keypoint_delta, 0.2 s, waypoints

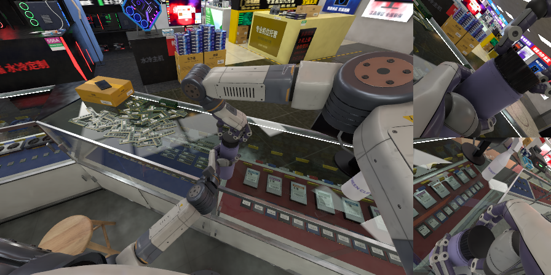R 86 373 376, 1 100 -2, 99 -1 -12, 50, tips 11 11 124, 24 76 125, 6 78 125, -10 43 56, -22 42 50. L 105 460 385, 87 7 48, 48 2 -87, 37, tips 14 -19 123, 20 -72 124, 4 -70 124, -12 -73 121, -28 -81 109. Head 12 45. Camera 1565, 0 71 71, 100 0 0

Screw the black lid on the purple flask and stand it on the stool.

R500500501515500498487500500t503511499i500495499m500494498r500499501l500500500 L500498498491501516504501490t502467492i499519497m501510496r500503500l501503500 E500500
